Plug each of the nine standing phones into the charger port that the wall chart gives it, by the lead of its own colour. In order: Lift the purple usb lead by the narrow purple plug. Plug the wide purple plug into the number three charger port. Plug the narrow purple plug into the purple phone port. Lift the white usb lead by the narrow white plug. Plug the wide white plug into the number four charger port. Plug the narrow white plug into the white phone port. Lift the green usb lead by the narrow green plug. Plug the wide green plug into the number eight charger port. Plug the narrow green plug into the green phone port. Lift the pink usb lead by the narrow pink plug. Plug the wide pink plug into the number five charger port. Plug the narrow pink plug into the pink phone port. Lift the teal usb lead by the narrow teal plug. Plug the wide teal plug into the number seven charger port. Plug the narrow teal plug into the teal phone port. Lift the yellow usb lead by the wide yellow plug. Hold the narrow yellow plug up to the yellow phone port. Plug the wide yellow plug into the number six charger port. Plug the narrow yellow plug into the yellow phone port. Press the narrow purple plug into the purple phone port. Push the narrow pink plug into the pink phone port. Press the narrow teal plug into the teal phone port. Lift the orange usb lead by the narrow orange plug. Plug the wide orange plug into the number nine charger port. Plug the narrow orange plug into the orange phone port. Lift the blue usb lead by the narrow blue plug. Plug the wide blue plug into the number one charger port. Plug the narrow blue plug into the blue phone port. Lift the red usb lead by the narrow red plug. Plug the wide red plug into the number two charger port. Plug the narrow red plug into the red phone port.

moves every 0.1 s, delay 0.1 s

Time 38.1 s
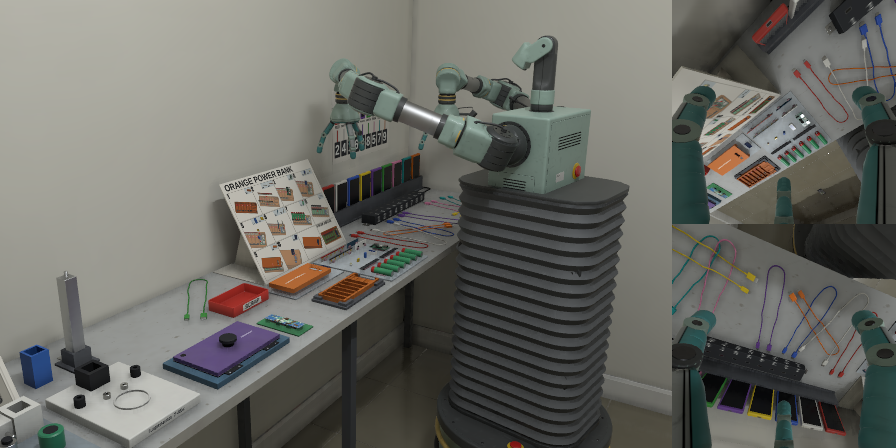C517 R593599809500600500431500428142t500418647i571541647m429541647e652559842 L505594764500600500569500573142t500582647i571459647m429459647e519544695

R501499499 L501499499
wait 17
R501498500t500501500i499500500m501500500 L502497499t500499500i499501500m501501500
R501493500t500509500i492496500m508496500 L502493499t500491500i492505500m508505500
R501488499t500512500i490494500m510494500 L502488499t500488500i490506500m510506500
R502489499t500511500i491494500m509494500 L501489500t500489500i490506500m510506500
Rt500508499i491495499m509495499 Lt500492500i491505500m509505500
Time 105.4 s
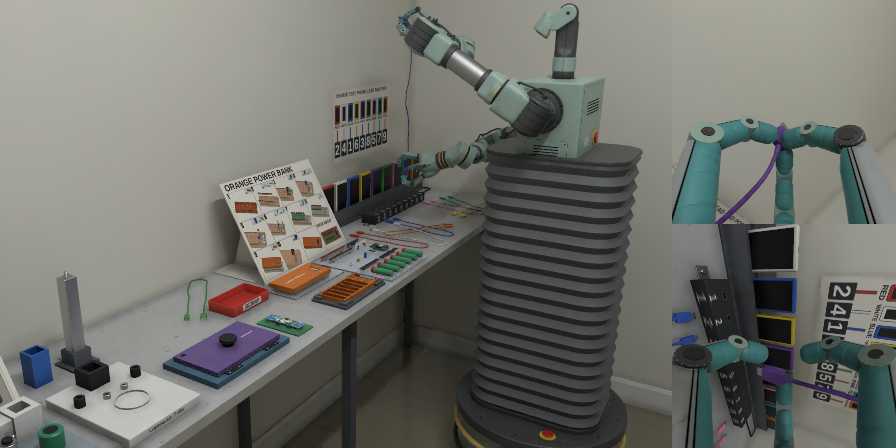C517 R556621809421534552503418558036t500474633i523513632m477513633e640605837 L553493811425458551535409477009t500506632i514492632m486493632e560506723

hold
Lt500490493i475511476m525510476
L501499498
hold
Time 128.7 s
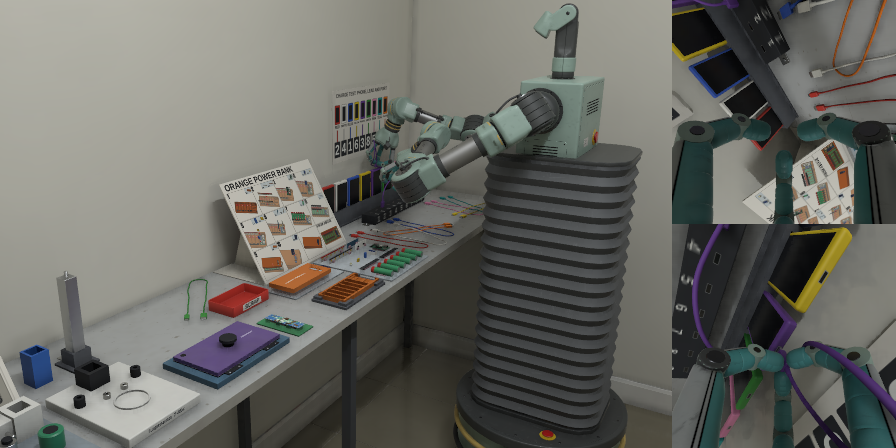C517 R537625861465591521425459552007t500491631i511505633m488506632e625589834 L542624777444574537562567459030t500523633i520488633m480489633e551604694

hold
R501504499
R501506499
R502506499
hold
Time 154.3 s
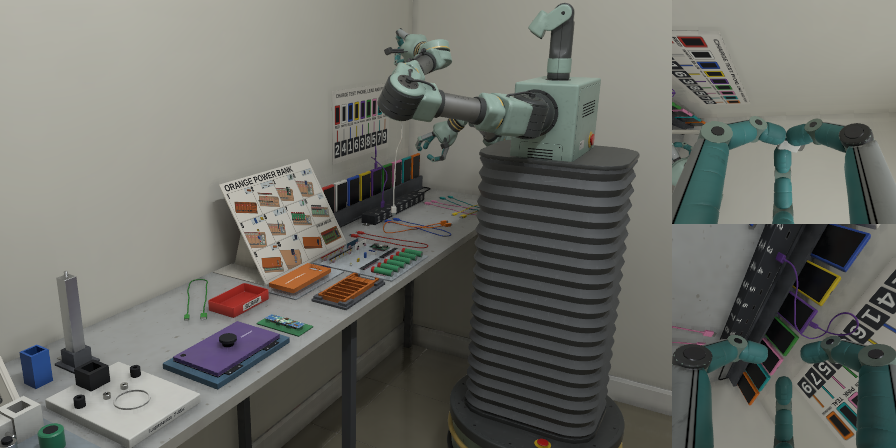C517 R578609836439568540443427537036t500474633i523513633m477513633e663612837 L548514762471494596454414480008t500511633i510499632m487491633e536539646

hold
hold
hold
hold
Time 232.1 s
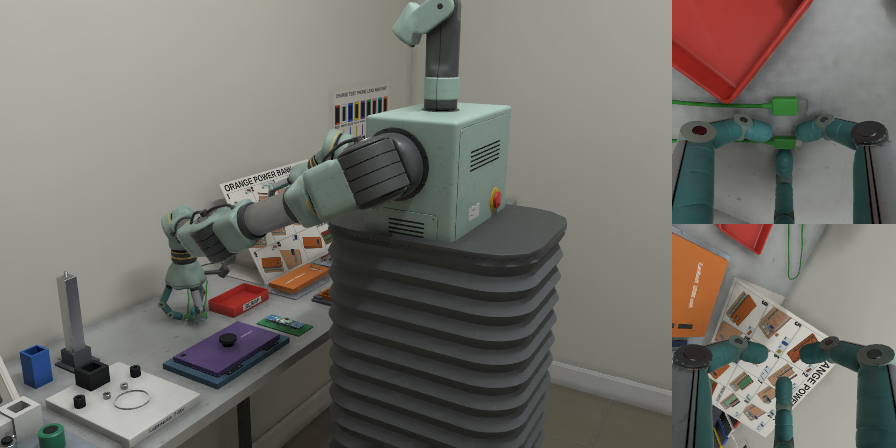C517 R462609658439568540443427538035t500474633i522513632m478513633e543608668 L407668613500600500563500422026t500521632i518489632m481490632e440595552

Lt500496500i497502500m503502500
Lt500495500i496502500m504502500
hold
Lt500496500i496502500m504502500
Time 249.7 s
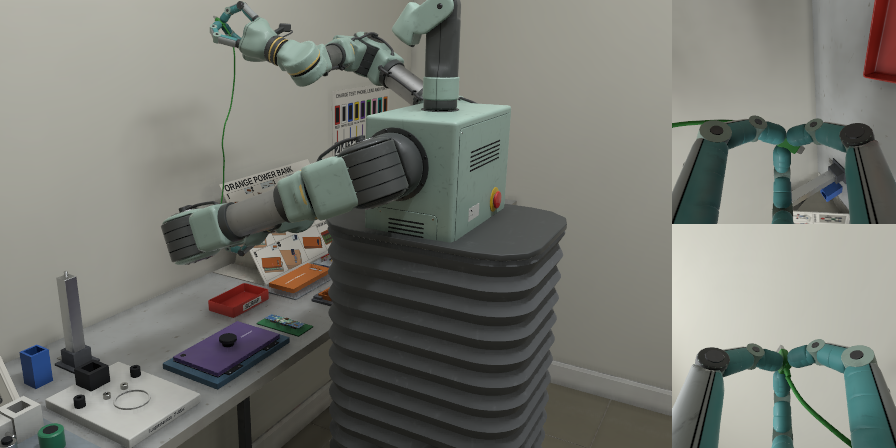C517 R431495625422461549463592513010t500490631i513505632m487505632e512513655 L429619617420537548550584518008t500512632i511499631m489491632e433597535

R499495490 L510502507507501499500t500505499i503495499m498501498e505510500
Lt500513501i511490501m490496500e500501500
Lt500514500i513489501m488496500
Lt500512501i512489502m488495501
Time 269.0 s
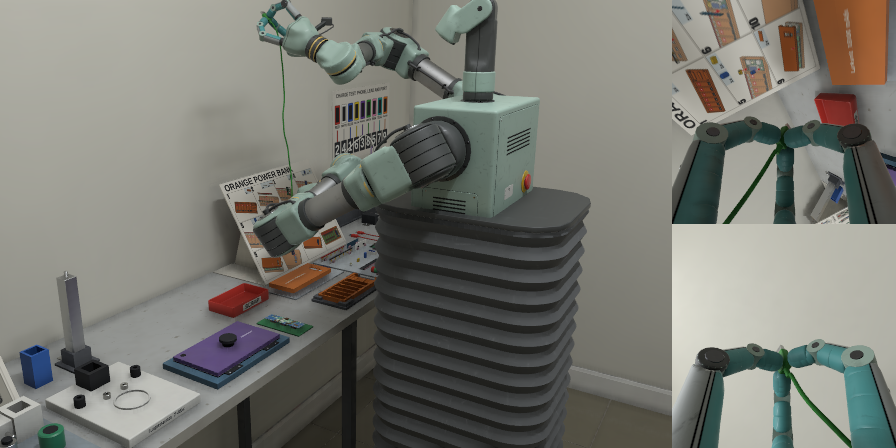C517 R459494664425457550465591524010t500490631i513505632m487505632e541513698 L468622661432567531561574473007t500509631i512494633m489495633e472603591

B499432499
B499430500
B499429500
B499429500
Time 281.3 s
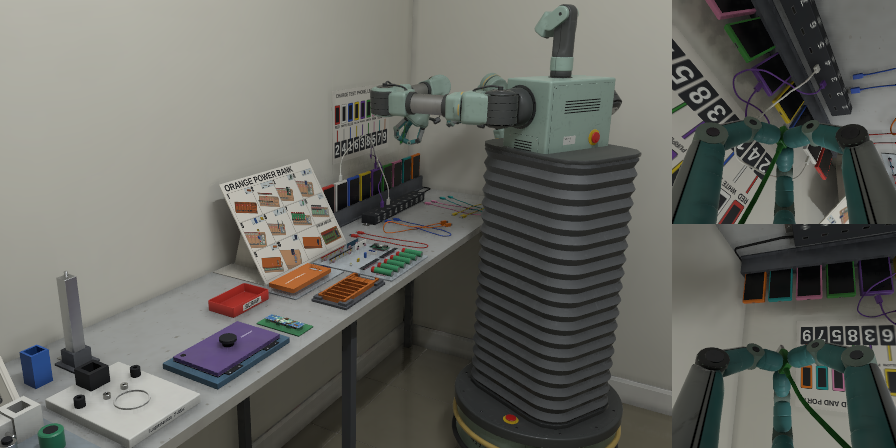C517 R607586873446560559416463460010t500490632i513505632m487505632e664614825 L558599836454583530570555455007t500508632i512494633m489494633e538555768

L502498500
hold
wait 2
Re509498510
Re520494522 Lt500496500i472509471m527510470
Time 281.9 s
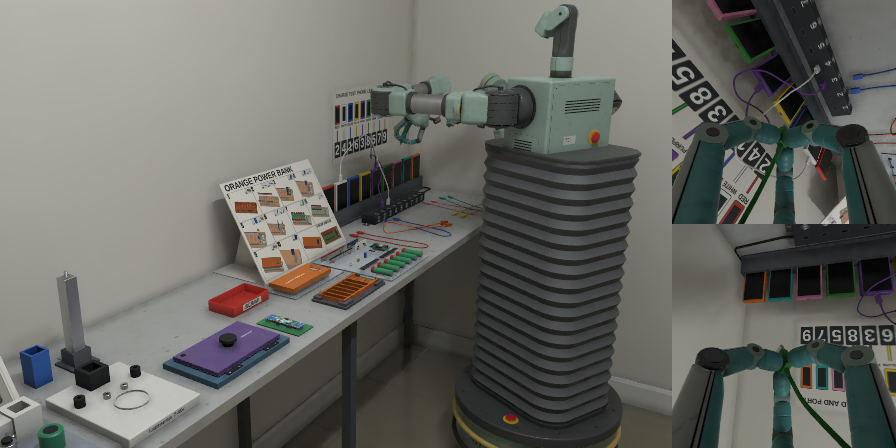C517 R607586873446560559416463460010t500490632i513505632m487505632e664614826 L559599836454583530570555455007t500508632i512494633m489494633e538555768

Re531489533
R502498500e536484539
Re538480540 Lt500495498
Re537476539
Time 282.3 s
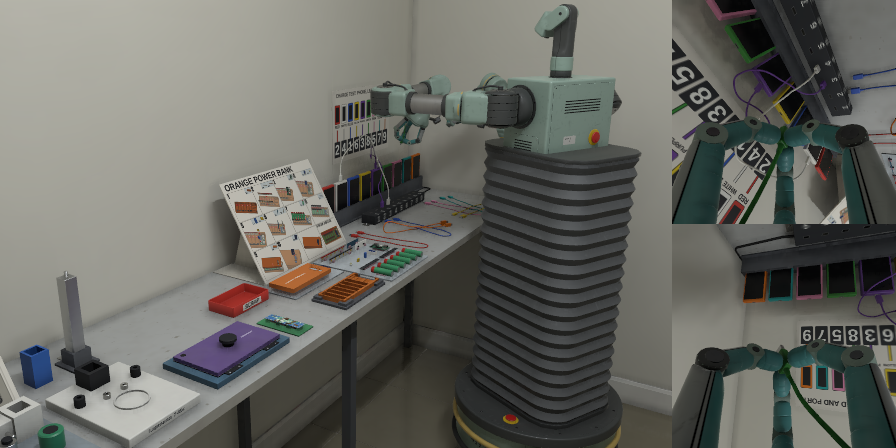C517 R607586873446560559416464460010t500490632i513505632m487505632e675610837 L559599837454583530570555455007t500509633i512494633m489495632e538555768

Re536472537
Re534469534 Li472508472
Re525475524
R502499498
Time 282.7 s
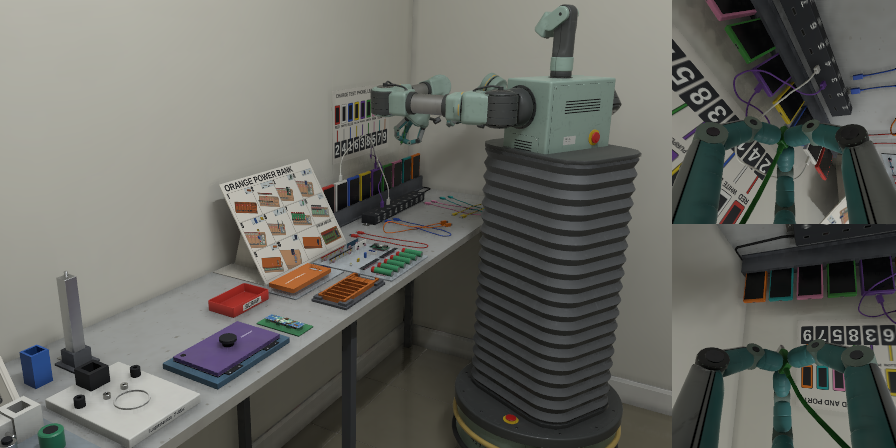C517 R607586873446560559416464460010t500490632i513505632m487505632e687600849 L559599837454583530570555455007t500509633i512494632m489495632e538555768

hold
hold
R501498499
hold
R501501499499501500500 Li472508473
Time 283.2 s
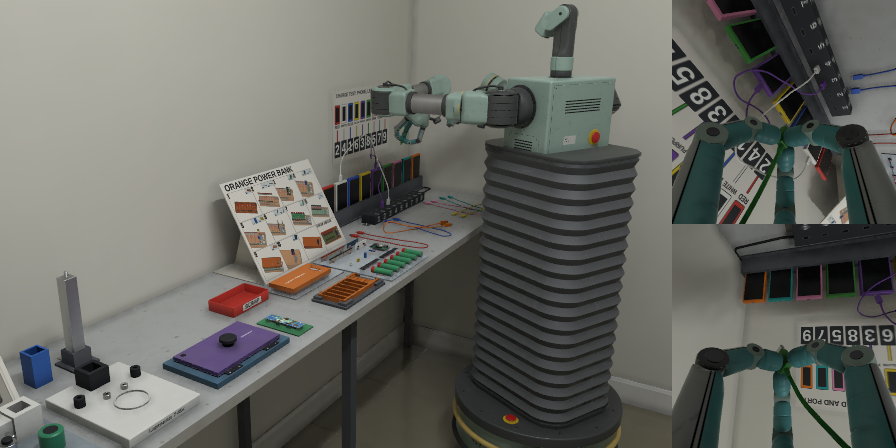C517 R607586873446560559416463460010t500490632i513505632m487505632e688599850 L559599837454583530570555455007t500509633i512494632m489495632e538555768

R495519497488507502500 L498498501500500499500
R487541493476514505500 L494498504499500498500e500511500
R480558491467520506500 L490498506499500497500m527509471e500511500
R476565491465524505500 L488499507498500497500e501511501
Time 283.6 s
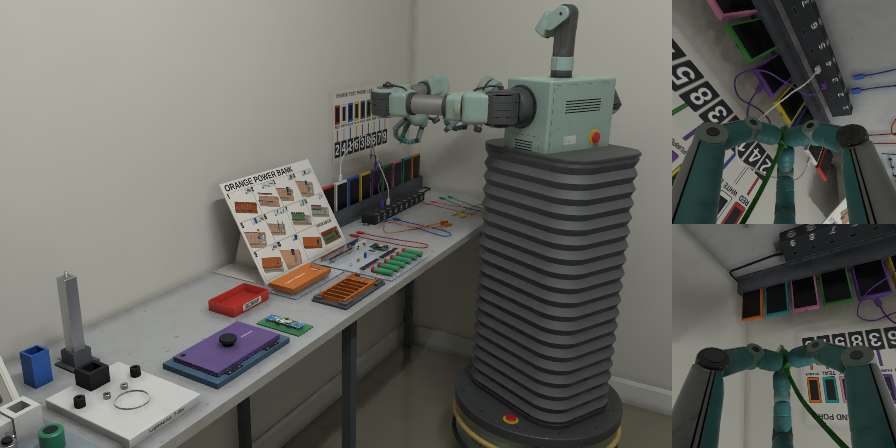C517 R603598871450570551414453481010t500490632i513505632m487505632e684604846 L557598838455585529571553454007t500509633i512494632m489495632e538557768

R474566491466526503500 L488499507498500497500
R473565492468526501500 L488498507499500497500
R473566493471525500500 L489498507499501497500
R472565496475524499500 L488498508499501497500t500495497
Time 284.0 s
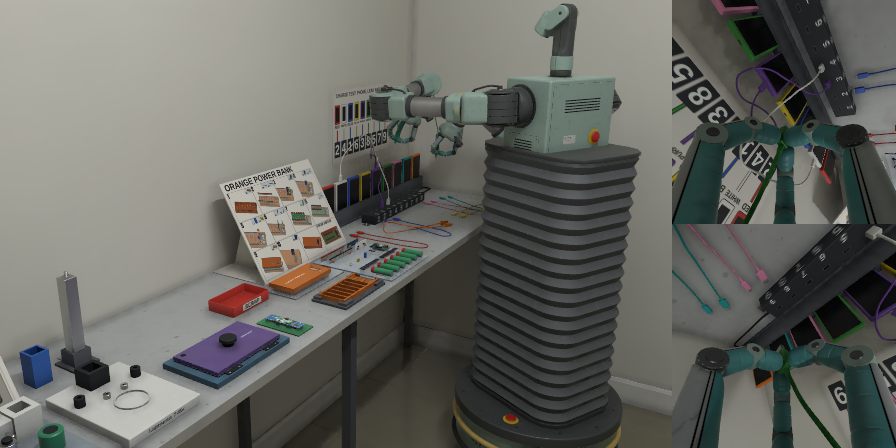C517 R594622869462586533417452528010t500490632i513505632m487505632e674610836 L552599841459587528573550453007t500509633i512494632m489495632e537559767

R472560501481519499500 L486497509498501496500
R473553506488513499500 L485498510498500496500
R475542511494507499500 L485498510499500496500t500484485i475513478m525513478
R476532514498503500500 L487499508499501496500
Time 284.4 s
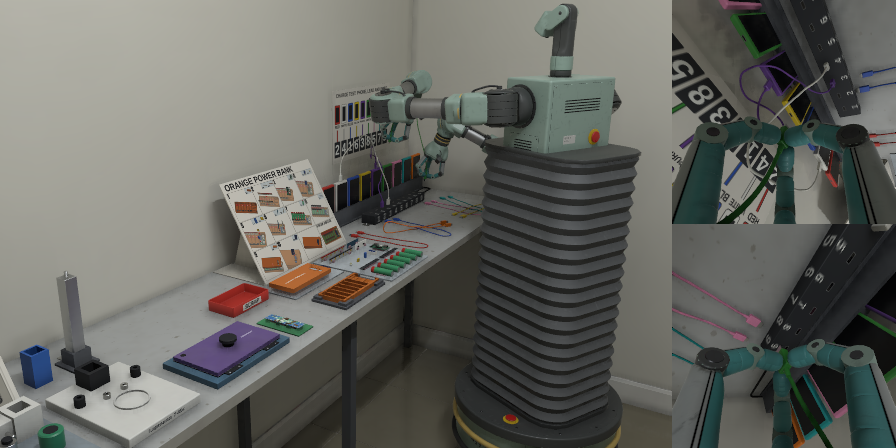C517 R584643870469592522423462552010t500490632i513505632m487505632e665609831 L547599844463589526575545451007t500509633i512494632m489495632e538560768

R476523517 L491498506
R475518517 L495498503t500483485i475513477m525513477
R477511516 Li474513476
R482506513 L501498500500500500500m526513476
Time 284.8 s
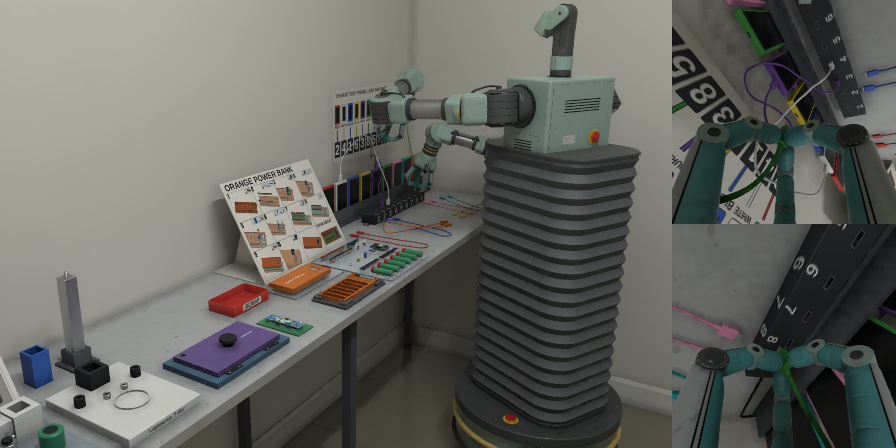C517 R575651875469593522424462553010t500490632i513505632m487505632e656601831 L544599846466591525576542450007t500509633i512495633m489495633e538561768

R490501509
L502498500
hold
hold
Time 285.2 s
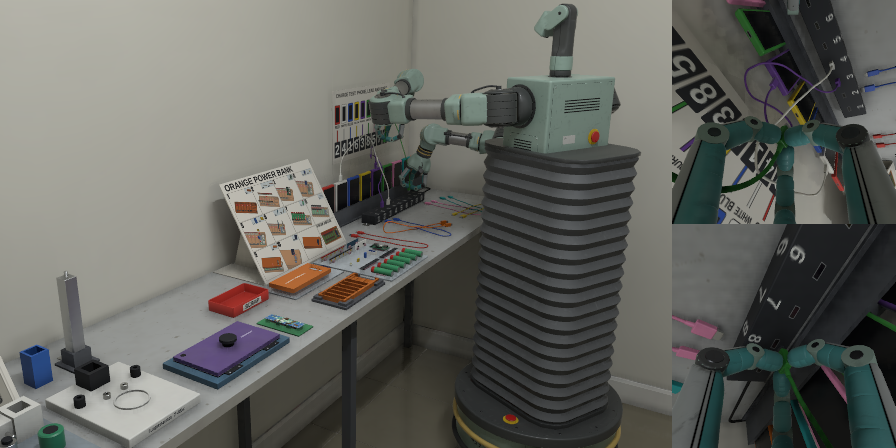C517 R572652878469592522424462552010t500490632i513505632m487505632e652597830 L544599846466591525576542450007t500509633i512495633m489495633e538561768

R502497499
hold
hold
R503501498500499500500
R504504498
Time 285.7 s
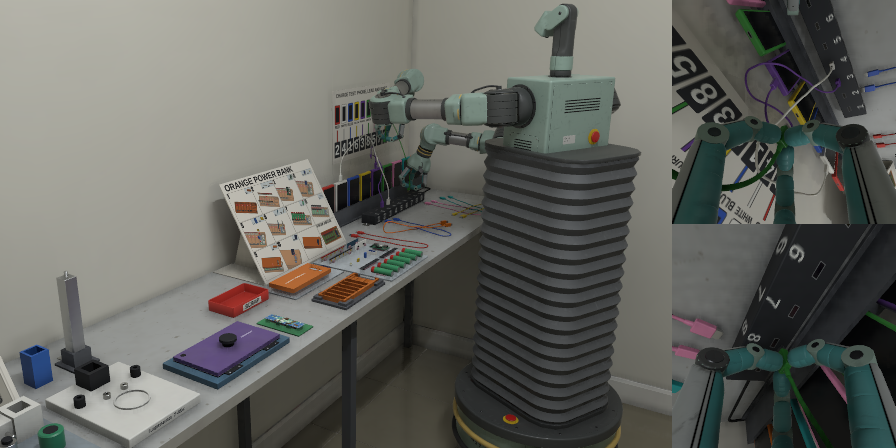C517 R571652878469592522424461552010t500490632i513505632m487505632e653597830 L544599846466591525576542450007t500509633i512495633m489495633e538561768

R504505498500499500500
R503504499
R503503499
R502503499
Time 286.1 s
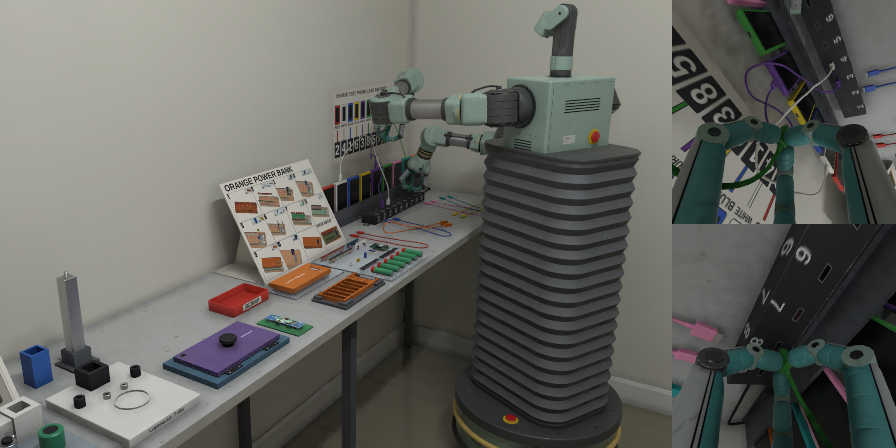C517 R572654878469592522423462551010t500490632i513505632m487505632e653597830 L544599846466591525576542450007t500509633i512495633m489495633e538561768

hold
hold
hold
R503500498
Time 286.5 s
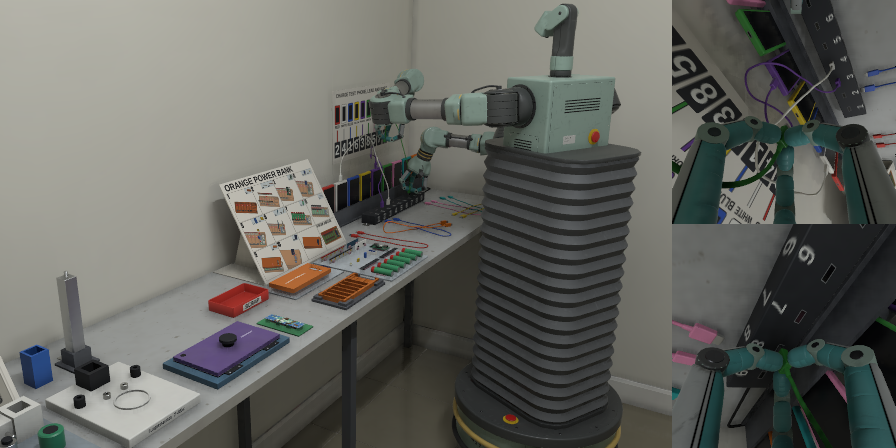C517 R572655878468592522423461551010t500490632i513505632m487505632e652597830 L544599846466591525576542450007t500509633i512495633m489495633e538561768

hold
R503501498
hold
hold
hold
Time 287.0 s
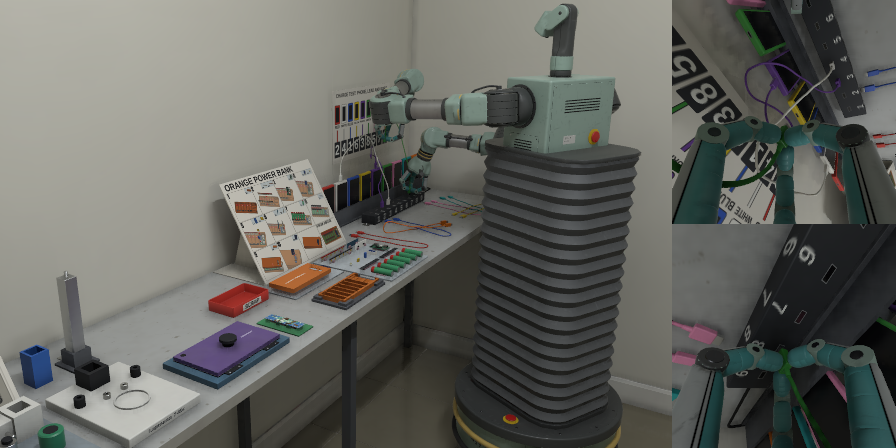C517 R572655878468592522423461551010t500490632i513505632m487505632e653597830 L544599846466591525576542450007t500509633i512495633m489495633e538561768

R503498498
R503496498
R502496499
R502497500
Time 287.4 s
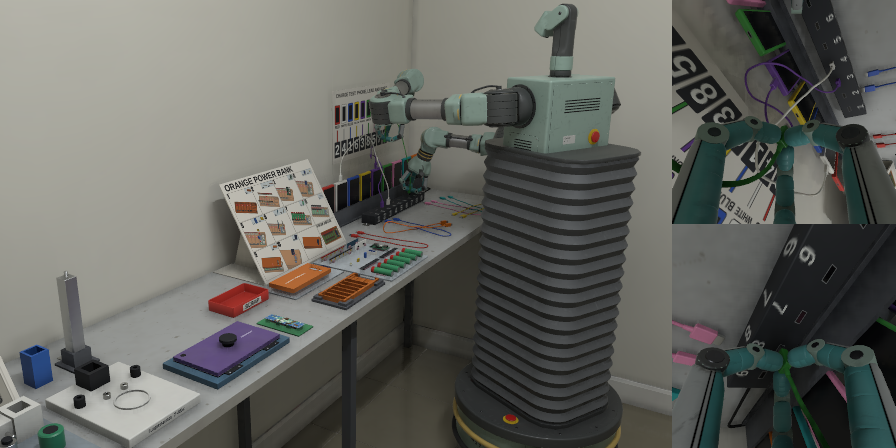C517 R572655878468592522423461551010t500490632i513505632m487505632e653598830 L544599846466591525576542450007t500509633i512495633m489495633e538561768

R502499500
R502500499
R502500499
R502500499
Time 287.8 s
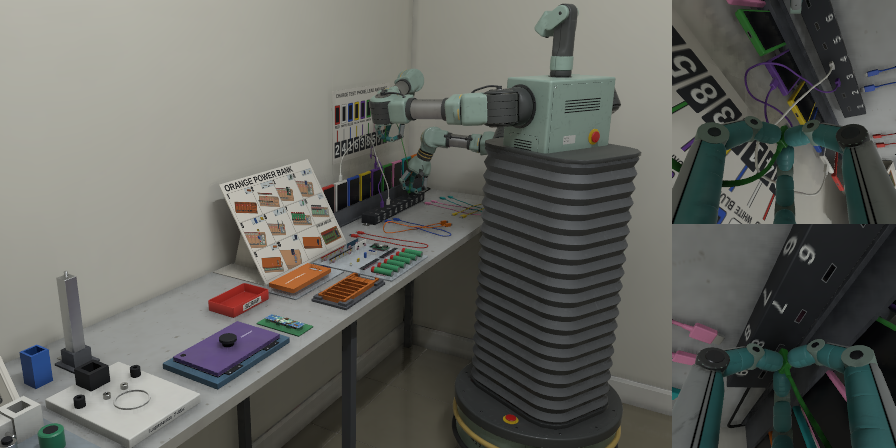C517 R572655878468592522423461551010t500490632i513505632m487505632e652597830 L544599846466591525576542450007t500509633i512495633m489495633e538561768

hold
hold
R502501499
R503503498
R503505498
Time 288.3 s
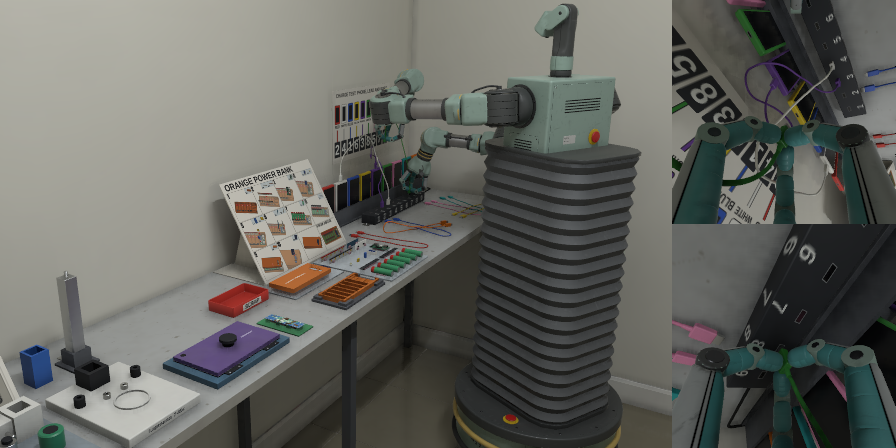C517 R572656878468592522423461551010t500490631i513505632m487505632e652597830 L544599846466591525576542450007t500509633i512495633m489495633e538561768

R503506498
hold
hold
hold
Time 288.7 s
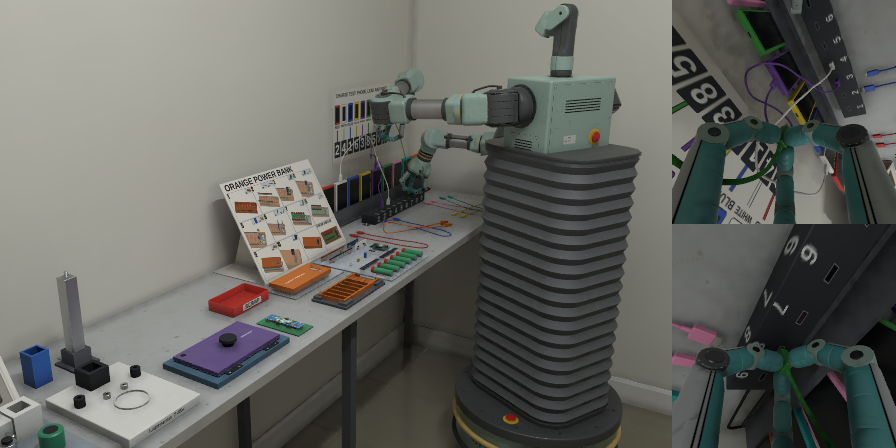C517 R572656878468592523423461551010t500490631i513506632m487505632e652597830 L544599846466591525576542450007t500509633i512495633m489495633e538561768

R504506498
R504509498
R505511497
R505513497t500514489i475488479m525487477
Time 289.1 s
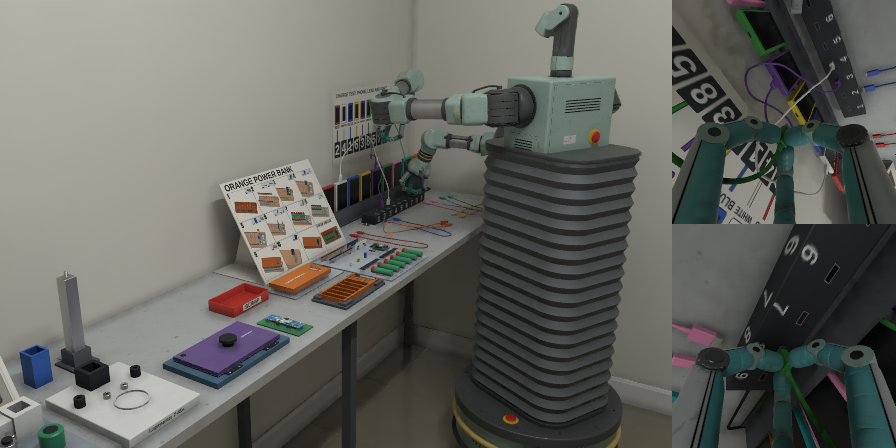C517 R572657878468592523423461551010t500490631i513506632m487506632e652597830 L544598846466591525576542450007t500509633i512495633m489495633e538561768

hold
hold
hold
hold
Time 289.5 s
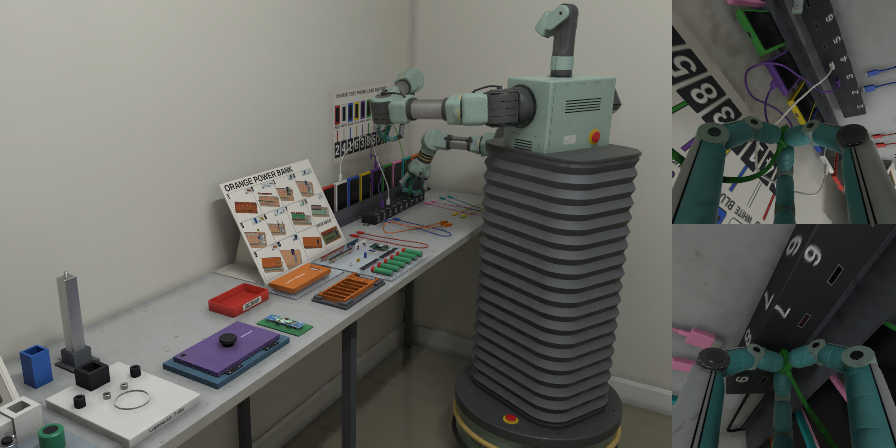C517 R572657878467592523423460551010t500490631i513506632m487506632e652598830 L544599846466591525576542450007t500509633i512495633m489495633e538561768

hold
R505505497
R504502498
R503499498
R503496498
hold
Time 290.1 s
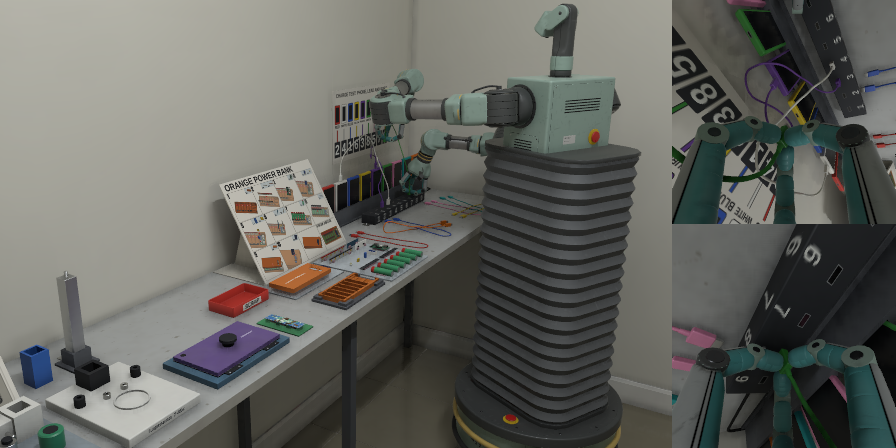C517 R572657878468592522423461551010t500490632i513506632m487505633e652597830 L544599846466591525576542450007t500509633i512495633m489495633e538561768

hold
hold
Rt500511492i480491485m520490483
Rt500504497i492496495m508496495
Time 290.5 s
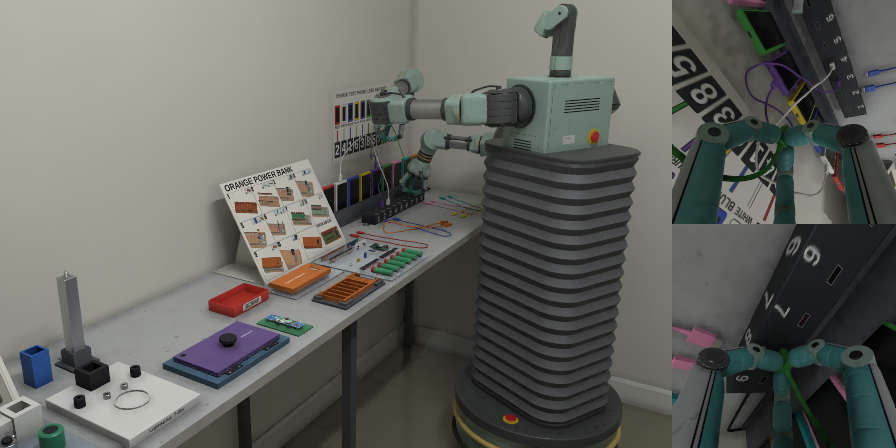C517 R572657878468592522423461551010t500490632i513505633m487505633e652598830 L544599846466591525576542450007t500509633i512495633m489495633e538561768

Rt500499500i501500500m499500500
Rt500498500i502501500m498501500
Rt500496500i503502500m497502500
Rt500495500i503502500m497502500
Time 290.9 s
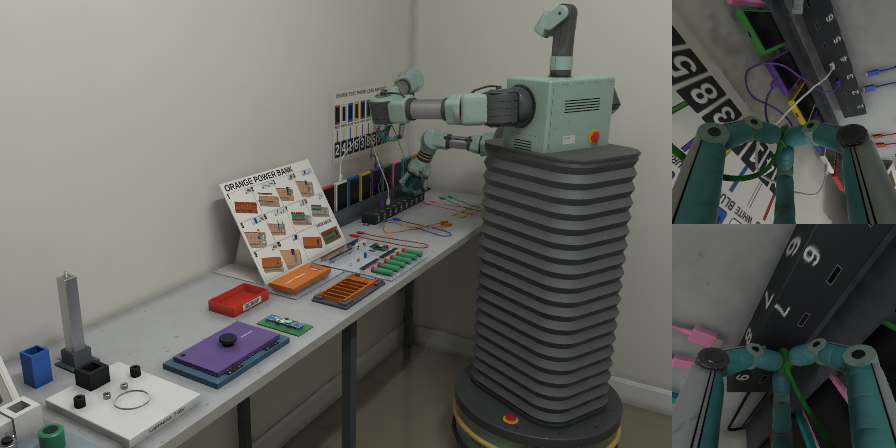C517 R572657878468592522423461551014t500488632i515506633m484506633e652598830 L544599846466591525576542450007t500509633i512495633m489495633e538561768

R502498499
Rt500497500i500501500m500501500
R502497499t500495500i501502499m499503499
R503493498t500494500i502503499m498503499
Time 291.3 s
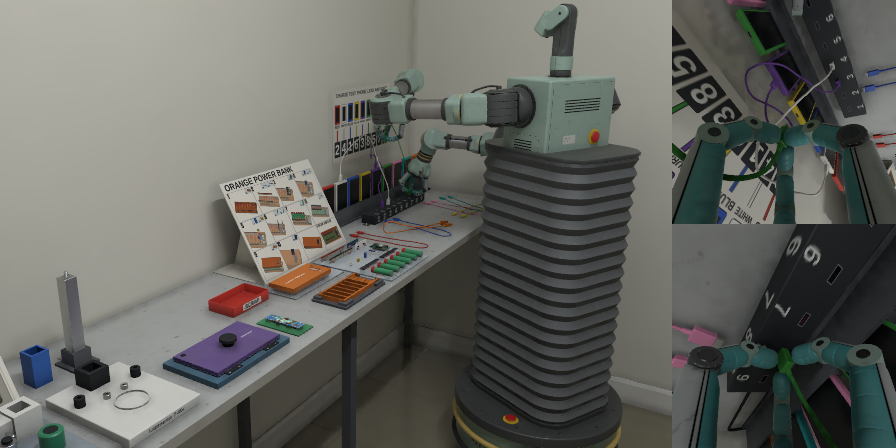C517 R572657878468592522423461551020t500483632i517508633m483508633e652597830 L544599846466591525576542450007t500509633i512495633m489495633e538561768

R506488496t500495501m498503500
R514482491
R524476484500499501500t500498500i502502500m499502500 L502498500
R533470478501499502500t500498500m499501500 L506501506
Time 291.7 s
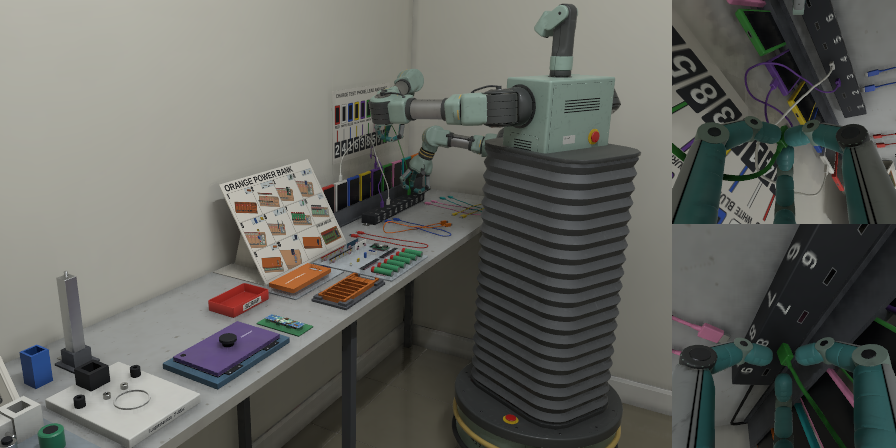C517 R575652876468592522423461551027t500478633i519510632m481511633e658603831 L544599846466591525576542450007t500509633i512495633m489495633e538561768

R537465473502500503500e537533502 L511506514499500499500
R533464471503500505500 L520515529499499499500
R526465470505500508500 L527524543498499498500
R519466469506500511500 L532531552498499498500
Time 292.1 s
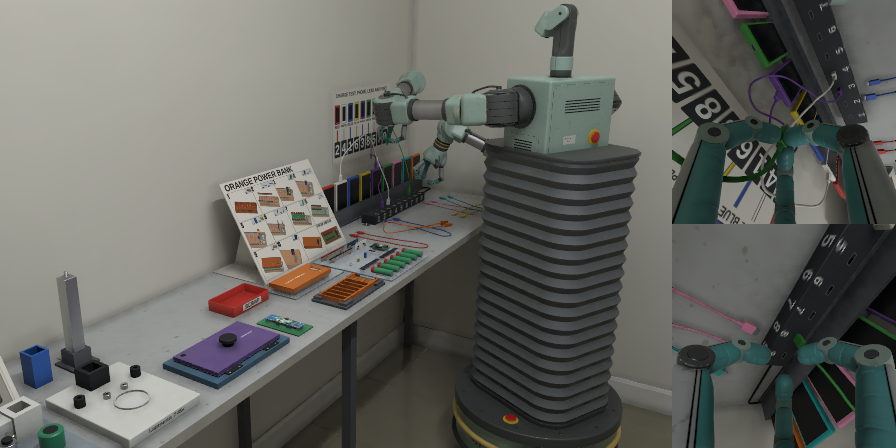C517 R586640866462589526426454549030t500477633i520511632m480511633e670614830 L549603855467591524577540450007t500509633i512495633m489495633e544564777

R515464468508500513500 L532535554498499498500
R512463467509500515500 L522535544
R509464468509499515500 L509532532
R506475476507499511500 L493526521
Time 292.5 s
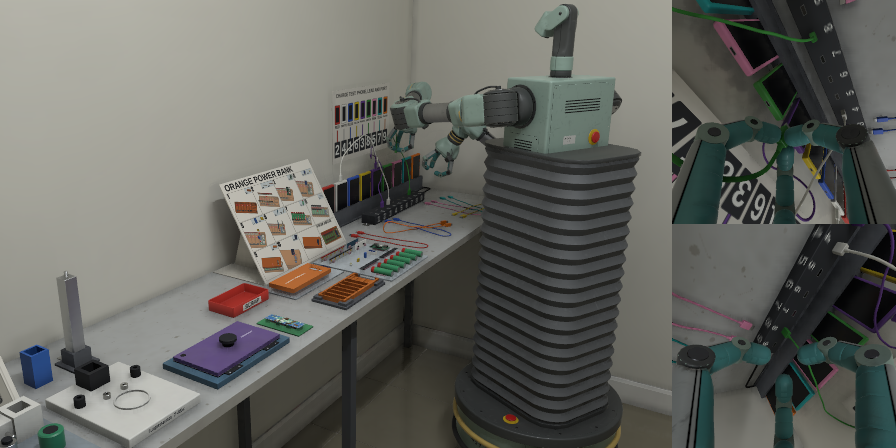C517 R590628856448578534435438543030t500477633i520511632m480511633e677622826 L557616872469593521578537450007t500509633i512495633m489495633e560570791

L481521517501500500500
R500495495501500502500 L478514514
L481509512
L488503507
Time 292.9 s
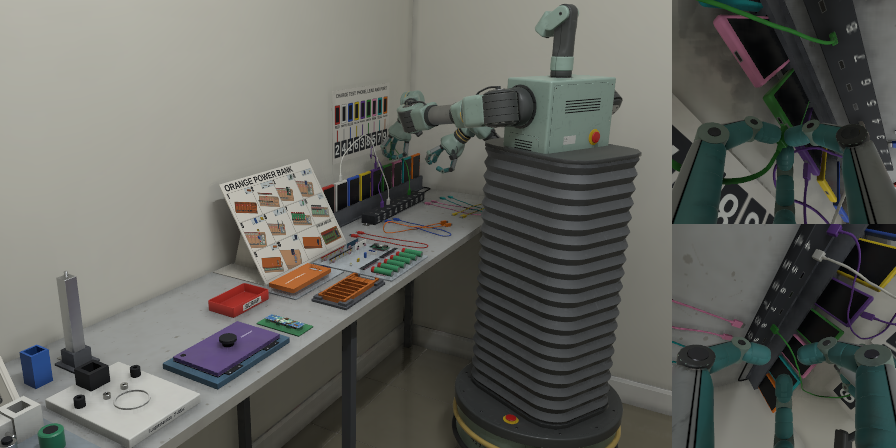C517 R590624852444574537438433541030t500477633i520511632m480511633e678624824 L551623877469593521579537450007t500509633i512495633m489495633e565571794

hold
hold
hold
hold
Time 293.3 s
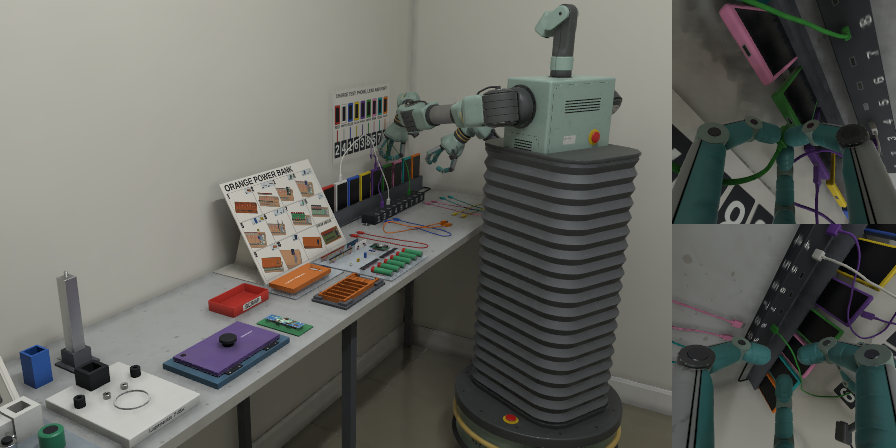C517 R590624852444574537438433541030t500477633i520511632m480511633e678624824 L549623879469593521578538450007t500509633i512495633m489495633e566571795

hold
hold
R501499500
R501500500 L501498497
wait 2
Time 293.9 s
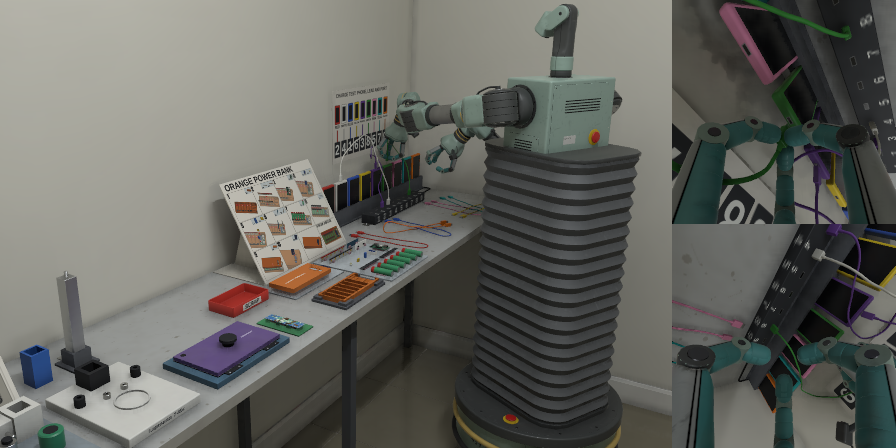C517 R590625853444574537438433541030t500477633i520511632m480511633e678624824 L549623878469593521578538451007t500509633i512495633m489495633e566571795

hold
L501501499500501501500
L500504500499501501500
L501506499
L501505499
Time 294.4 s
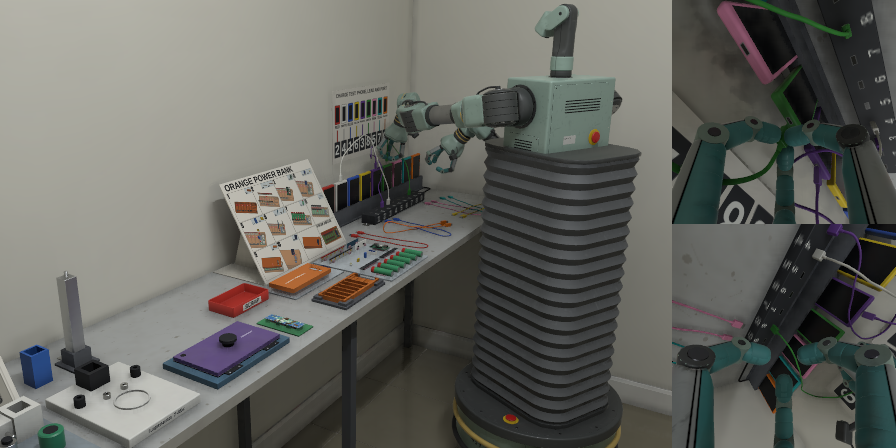C517 R590625853444574537438433541030t500477633i520511632m480511633e678624824 L549624879469593521578538450007t500509633i512495633m489495633e567571795

L502504498
R500498499 L501503498
hold
L501502498
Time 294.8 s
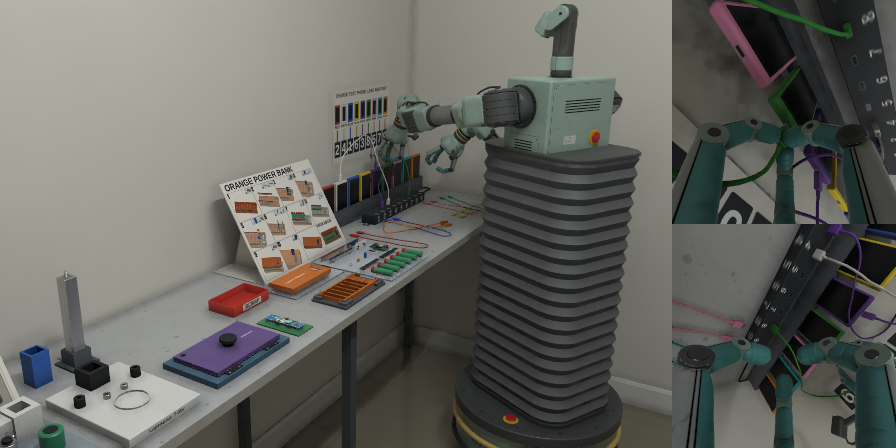C517 R590625853444574537438433541030t500477633i520511632m480511633e678624824 L549625879468593521578538450006t500508632i512494634m489495634e567572795

hold
hold
L501504498
L502507498
L502507498500500500500t500484487i474514475m526514475
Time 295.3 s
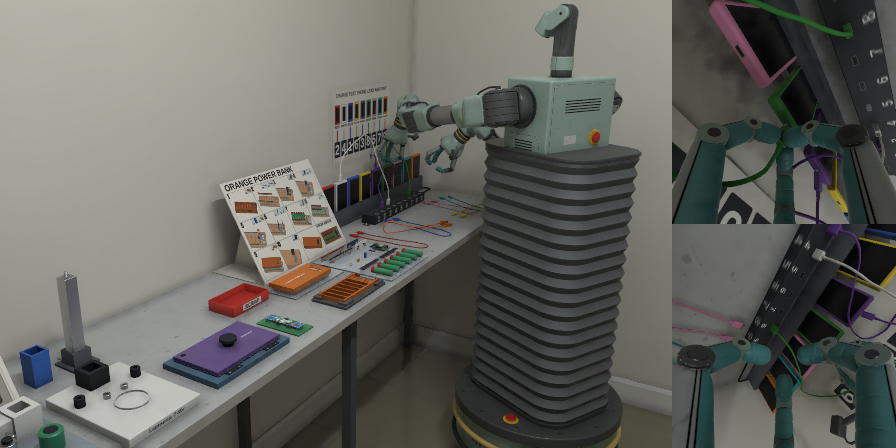C517 R590625853444574537438433541030t500477633i520511632m480511633e678624824 L549625879468592521577538450007t500508632i512494634m489494634e567572795

R501499500
hold
hold
L501510498
L501513498
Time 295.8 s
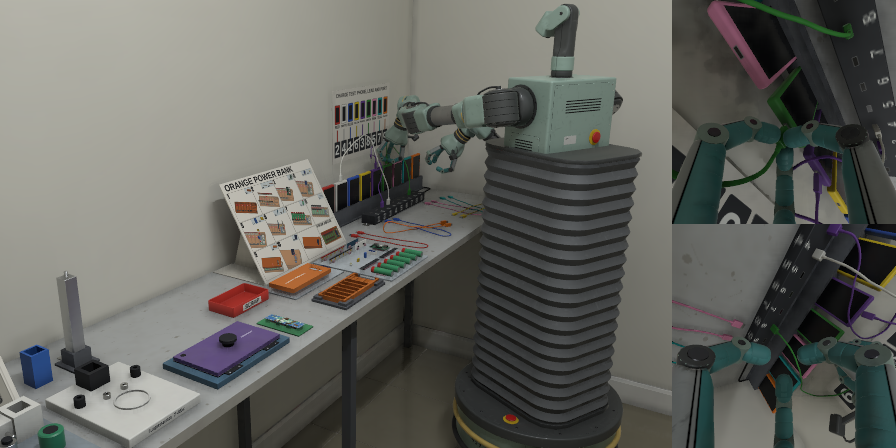C517 R590625853444574537438433541030t500477633i520511632m480511633e678624824 L549626879468592522577539450007t500508632i512494634m489494634e567573795

L502514497
L501510498t500485488i473514474m526514474
Lt500484487i474515475m526514475
hold
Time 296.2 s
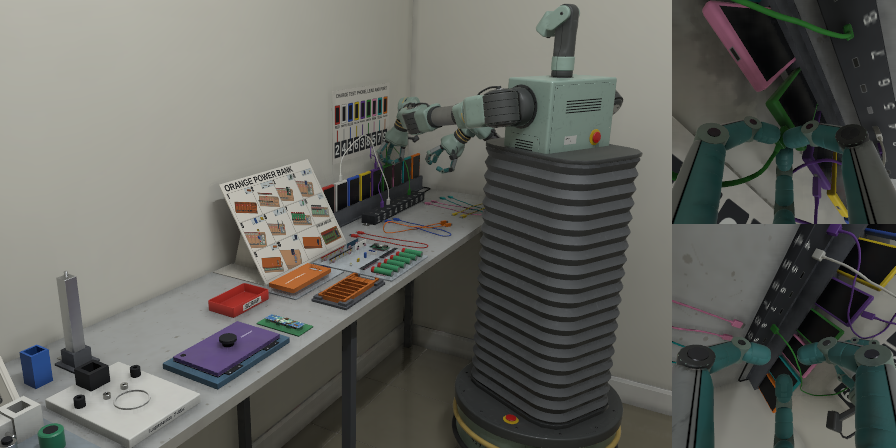C517 R590625853444574537438433541030t500477633i520511632m480511633e678624825 L549627879468592522577539450007t500508631i512494634m489494633e568573796

hold
L501506497
L501503497
L501500498
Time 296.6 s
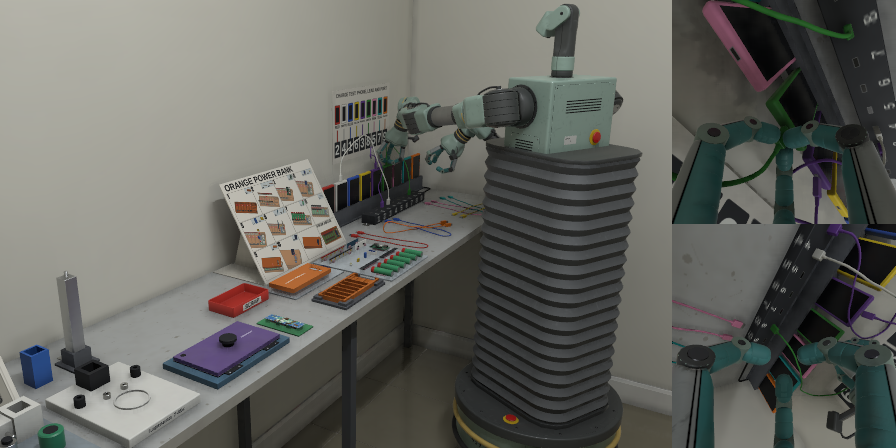C517 R590625853444574537438433541030t500477633i520511632m480511633e678624825 L549627879468592522577539450007t500508631i512494634m489494634e568573795

L501497498
hold
L501497497
hold
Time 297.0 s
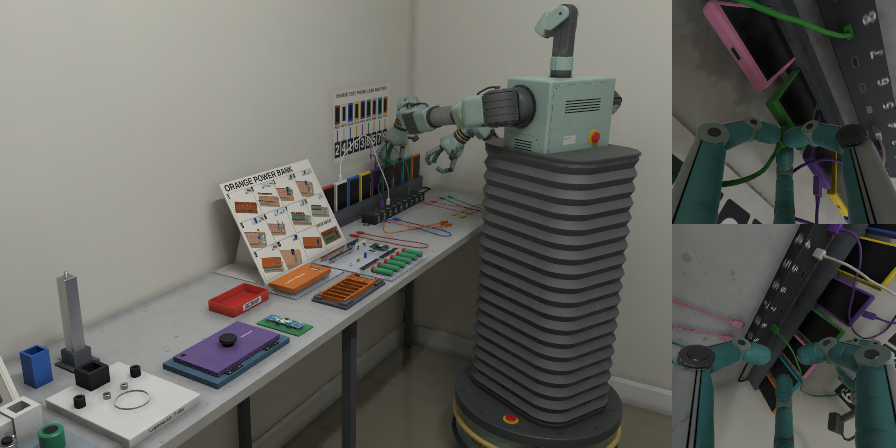C517 R590625853444574537438433541030t500477633i520511632m480511633e678624824 L549627879468593521577538449006t500508632i512494634m489495634e567573795

hold
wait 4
L502497498
hold
hold
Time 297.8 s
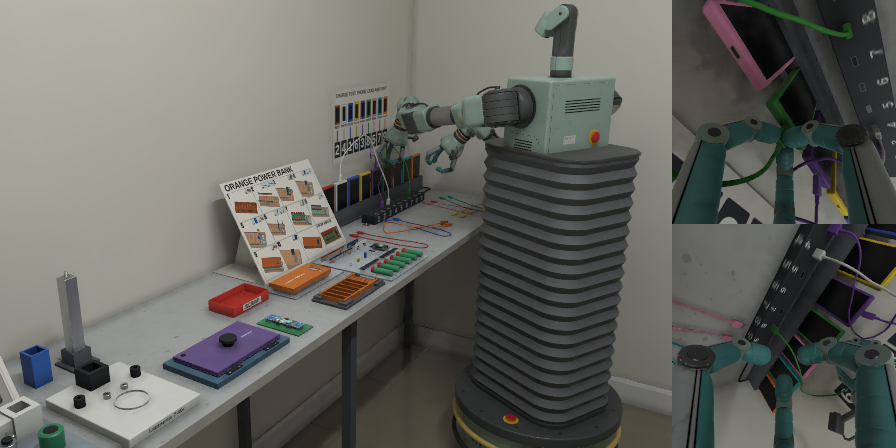C517 R590625853444574537438433541030t500477633i520511632m480511633e678624824 L549627879468593521578538450006t500508632i512494634m489495634e567573795

L501497498
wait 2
Lt500491493i485508489m515508489
Lt500500501i499500500m501500500
Lt500502500i501499500m499499500
Lt500503500i502498500m498498500
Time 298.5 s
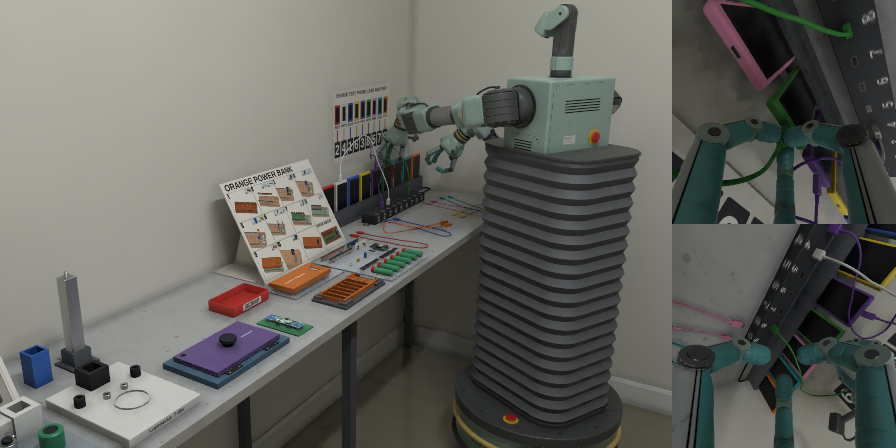C517 R590625853444574537438433541030t500477633i520511632m480511633e678624824 L549626879468592521578538450008t500509633i513495635m488495635e567573795

Lt500504499i503498499m497498499
Lt500507500i504496499m495496499
Lt500506500i503496498m497497499
Lm499498499
